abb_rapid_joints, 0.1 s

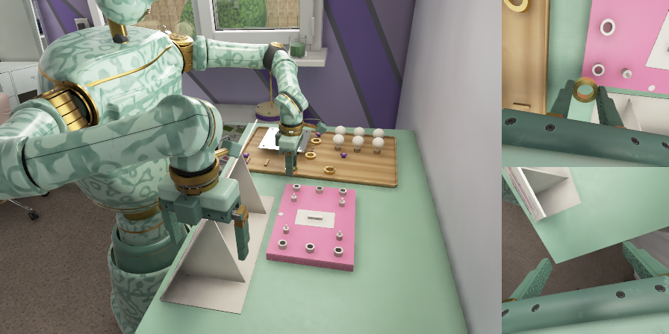R joints 120 61 -100 94 -120 120 -100, 509 -369 282, 0 1 -100, 100 3 0, 110. L joints 89 39 -93 105 -131 98 41, 478 160 91, 0 -1 -100, 7 -100 1, 35. Torso joints 274. Base. Camera 767 -731 700, -36 76 -54, 92 39 -7
T_ROB_R: MoveAbsJ [120.2,60.8,-99.5,93.6,-120.4,119.7,-99.8], vmax, fine, tool0;
T_ROB_R: g_MoveTo 110.0;
T_ROB_L: MoveAbsJ [89.5,38.7,-93.3,104.9,-130.5,98.5,41.1], vmax, fine, tool0;
T_ROB_L: g_MoveTo 35.0;
Set_torso [273.8];
Set_base [0.0,0.0,0.0];

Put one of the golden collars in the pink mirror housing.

T_ROB_R: MoveAbsJ [120.2,60.8,-99.5,93.7,-120.4,119.7,-99.7], vmax, fine, tool0;
T_ROB_L: MoveAbsJ [88.1,34.4,-93.3,98.6,-130.9,96.6,40.2], vmax, fine, tool0;
T_ROB_L: g_MoveTo 0.5;
